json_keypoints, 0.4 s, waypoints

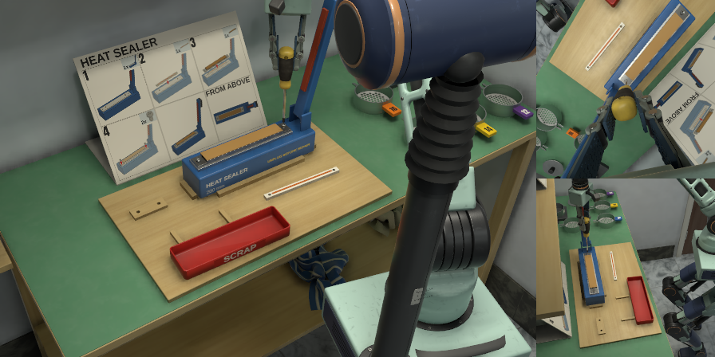R 620 51 1029, -1 -1 -100, 35 94 -1, 31. Camera -561 508 1806, 70 -25 -66, -32 -95 2
{"arm": {"points": [620.7, 51.6, 1149.0, 611.0, 27.0, 1029.2, 629.0, 74.5, 1028.8]}}

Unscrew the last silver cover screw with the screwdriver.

{"arm": {"points": [621.7, 54.7, 1157.0, 612.2, 50.0, 1037.0, 630.4, 59.1, 1036.9]}}
